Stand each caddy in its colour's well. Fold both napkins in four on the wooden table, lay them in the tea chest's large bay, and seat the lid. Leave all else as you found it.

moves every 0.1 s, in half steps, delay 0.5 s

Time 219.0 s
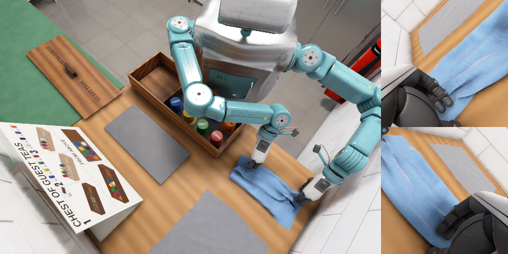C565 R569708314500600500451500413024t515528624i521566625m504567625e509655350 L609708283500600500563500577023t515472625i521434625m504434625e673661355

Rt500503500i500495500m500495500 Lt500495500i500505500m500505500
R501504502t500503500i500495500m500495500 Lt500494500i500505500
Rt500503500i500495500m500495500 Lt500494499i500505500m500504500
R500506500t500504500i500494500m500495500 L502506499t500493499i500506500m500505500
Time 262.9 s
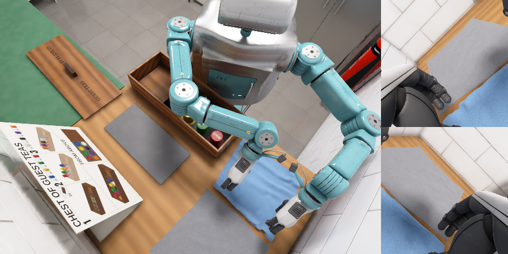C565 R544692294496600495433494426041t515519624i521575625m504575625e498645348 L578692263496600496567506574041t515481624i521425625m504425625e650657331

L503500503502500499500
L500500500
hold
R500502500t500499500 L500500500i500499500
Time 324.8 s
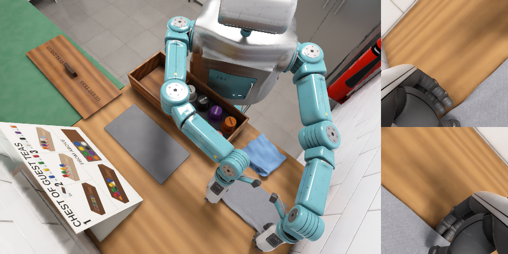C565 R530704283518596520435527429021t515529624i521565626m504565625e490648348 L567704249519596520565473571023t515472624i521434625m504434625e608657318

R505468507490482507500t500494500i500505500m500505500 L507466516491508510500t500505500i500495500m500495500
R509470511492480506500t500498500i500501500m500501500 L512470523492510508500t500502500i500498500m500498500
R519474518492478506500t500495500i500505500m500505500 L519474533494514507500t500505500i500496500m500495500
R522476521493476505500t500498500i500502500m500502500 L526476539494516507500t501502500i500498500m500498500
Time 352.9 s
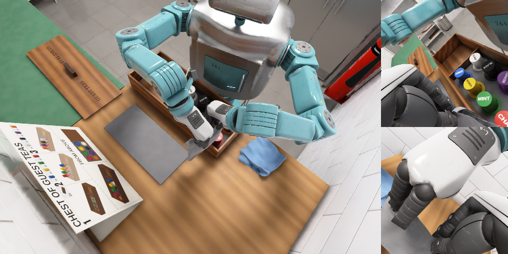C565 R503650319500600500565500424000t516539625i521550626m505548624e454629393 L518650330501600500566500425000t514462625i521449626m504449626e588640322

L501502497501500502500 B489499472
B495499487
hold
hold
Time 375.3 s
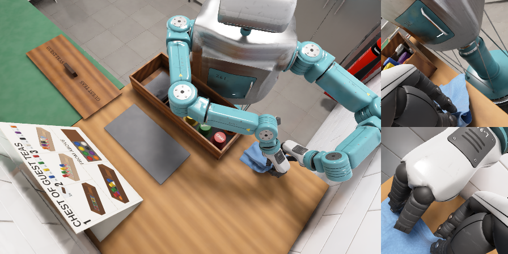C565 R581695305500600499563500422000t515537625i521550626m504551625e496649348 L595696316500600500562500422000t514463624i521450626m502450625e661653339

R492488506e488476503 L492488508
R495494504 L495492504
hold
hold
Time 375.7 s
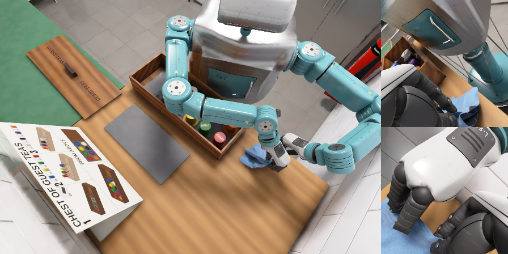C565 R577687308500600499563500422000t515537625i521550626m504551625e491643348 L592688319500600500562500422000t514463624i521450626m502450625e659651338

hold
hold
R498492501 L499492503
R495482504 L495482504
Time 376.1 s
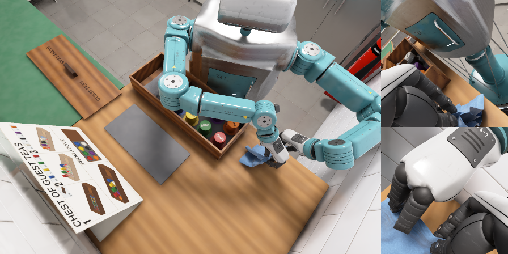C565 R576685309500600500562500422000t515537625i521550626m504551625e490640349 L590685321500600500562500422000t514463624i521450626m502450625e659650338

R490470507500498500500 L491468508500498500500
R486462508e485466506 L487458510e493478494
R484452507500496500500e483452510 L483450510502496499500
R482446508500494500500e481456511 L479444511502494499500
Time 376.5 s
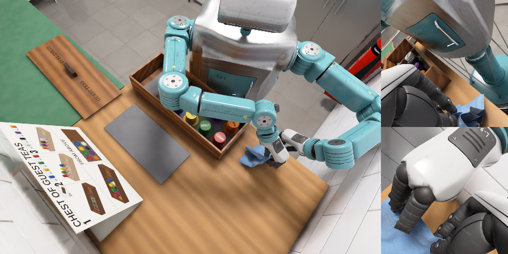C565 R575684309500600500562500422000t515537625i521550626m504551625e490640349 L590685321500600500562500422000t514463624i521450626m502450625e659650338

R479444507502494499500e482448514 L476442510500494500500
R478442505502494499500e480454515 L475442509500494500500
R477440503500492500500e483468512 L473442508500492500500
R474442501500490500500e483476510 L471442504500490500500
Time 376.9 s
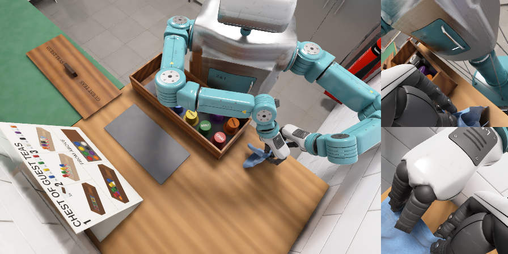C565 R573676311500600500564500423000t515537625i521550626m504551625e487633350 L587676323500600500563500423000t514463624i521450626m502450625e657646336

R471446498500490500500 L468444501500488500500
R470450496500488500500 L463450501500488500500
R464456492500486500500 L458458499501486502500
R460462489500484500500 L453464497501484502500
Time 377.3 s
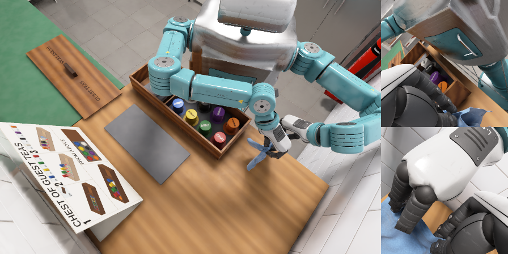C565 R568664312500600500568500426000t515537625i521550626m504551625e483625353 L582664325500600500567500426000t514463624i521450626m502450625e653641334

R459472487500484500500 L454474494500486500500
R464482487500486500500 L458482494500488500500
R471488489501490502500 L469488494500490500500
R480492494501494502500 L479492496498492501500e488484499
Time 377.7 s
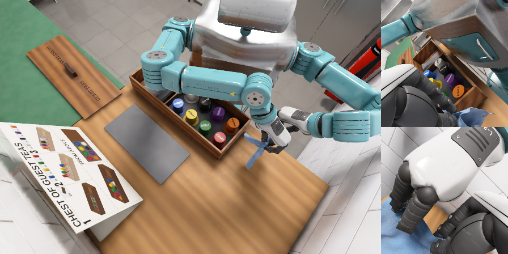C565 R562653311500600500574500432000t515537625i521550626m504551625e478622355 L574653325500600501574500432000t514463624i521450626m502450625e647636330

R489496496500496500500 L490496498
hold
L500502500
hold
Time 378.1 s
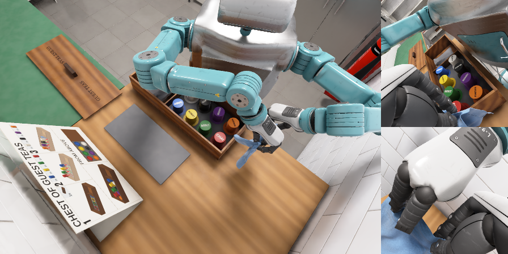C565 R554649309500600500580500440000t515537625i521550626m504551625e474623355 L565648323500600501580500440000t513463624i521450626m502450625e641632328

hold
B498500495
B493499483
B487499469
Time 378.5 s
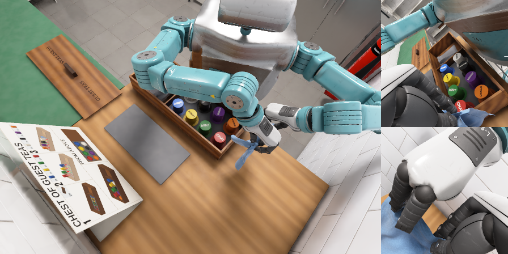C565 R553648308500600500581500442000t515537625i521550626m504551625e473623355 L564648323500600500581500441000t513463624i521450626m502450625e640631328

B481498455
B477498444
B474498437
B472499432
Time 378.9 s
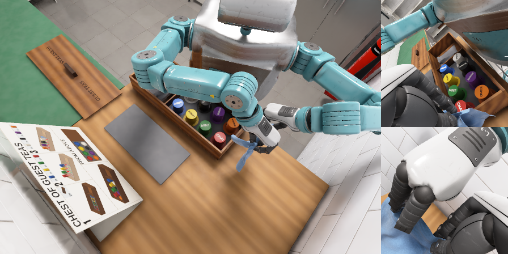C565 R550648309500600500580500440000t515537625i521550626m504551625e472623358 L562648324500600500579500439000t513463624i521450626m502450625e638631327

B472499430
B473499433
B475498439
B478498447
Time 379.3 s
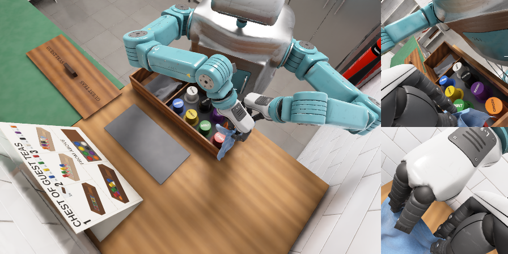C565 R531648322500600500569500427000t515537625i521550626m504551625e462623383 L545648335500600500568500427000t513463624i521450626m502450625e621631325

R500500500 B483499457
B489499470
B495500485
hold
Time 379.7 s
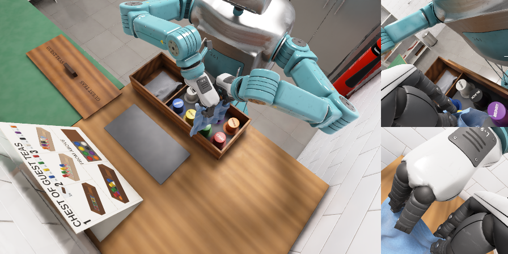C565 R511648342500600500552500415000t515537625i521550626m504551625e456623416 L527648352500600500552500414000t513463624i521450626m502450625e599631326

hold
hold
hold
hold
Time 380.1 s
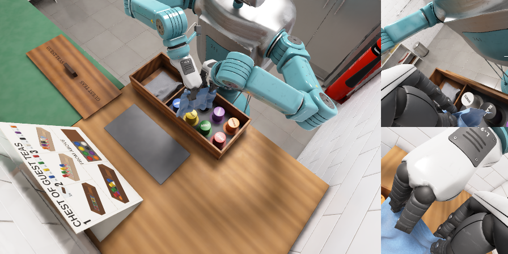C565 R503648353500600500544500410000t515537625i521550626m504551625e455623432 L519648361500600500543500410000t513463624i521450626m502450625e589631328

hold
R500500500
R499500503 L499500503
R494500507500498500500 L492500508500498500500
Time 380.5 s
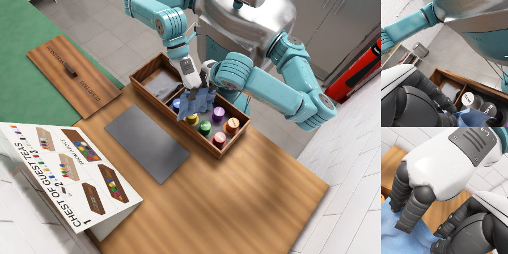C565 R503648352500600500544500410000t515537625i521550626m504551625e455623431 L520648360500600500543500410000t513463624i521450626m502450625e590631328

R487500515500496500500 L488500516500496500500
R479500522500494500500 L478498525500494500500
R473500529500494500500 L473498534500494500500
R468500536500492500500 L466500541500492500500
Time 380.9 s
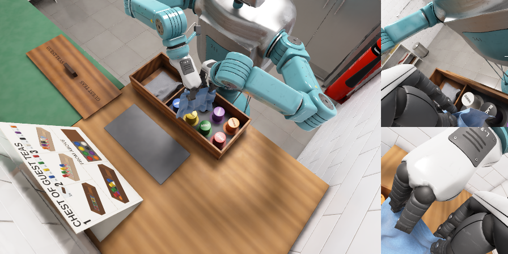C565 R503648352500600500544500410000t515537625i521550626m504551625e455623431 L520648360500600500543500410000t513463624i521450626m502450625e589631328

R465500539500490500500 L463500545500490500500
R463500540500490500500 L462500547500490500500e469484509
R466500541502490499500 L462500547500490500500e468480512
R466500541503490501500 L461500546500490500500e466482513
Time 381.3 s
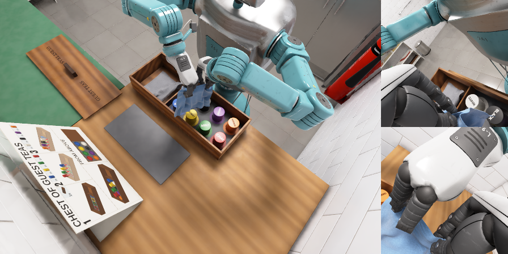C565 R499648357500600500547500412000t515537625i521550626m504551625e451625435 L515648365500600500546500411000t513463624i521450626m502450625e586630329

R463500540501490502500 L461500546501490502500e466486513
R463500540500490500500 L461500546501490502500e465482515
R463500540500492500500 L461500546500492500500
R466500541500492500500 L462500547500492500500
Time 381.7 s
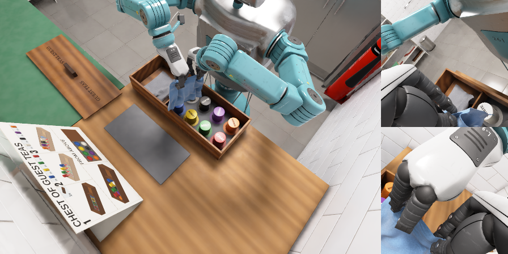C565 R492648365500600500553500415000t515537625i521550626m504551625e444628442 L507648375501600500553500415000t513463624i521450626m502450625e579627331

R466502541502490499500 L462502547501490502500
R463502540502490499500e481508541 L463502545501490502500
R465500539500490500500 L463502545500490500500
R466500541500490500500 L462502547500490500500
